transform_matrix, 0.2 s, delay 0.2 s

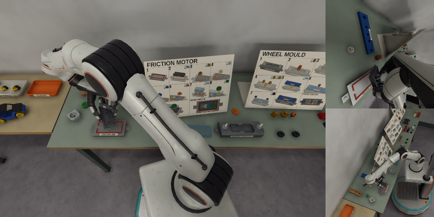R 461 282 872, -57 7 -82, 11 -98 -16, 26, tips 20 34 176, 21 98 178, 9 64 89, -14 61 79, -31 59 72. Camera 9 138 1523, 53 -16 -83, -28 -96 0
matrix: 0.813 0.109 -0.572 0.461 0.182 -0.981 0.072 0.282 -0.553 -0.162 -0.817 0.872; gripper: 0.026; thumb: 0.020 0.034 0.176; index: 0.021 0.098 0.178; middle: 0.009 0.064 0.089; ring: -0.014 0.061 0.079; little: -0.031 0.059 0.072

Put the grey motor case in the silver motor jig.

matrix: 0.726 0.392 -0.564 0.458 0.384 -0.913 -0.141 0.284 -0.570 -0.114 -0.813 0.865; gripper: 0.011; thumb: 0.020 0.044 0.175; index: 0.022 0.088 0.176
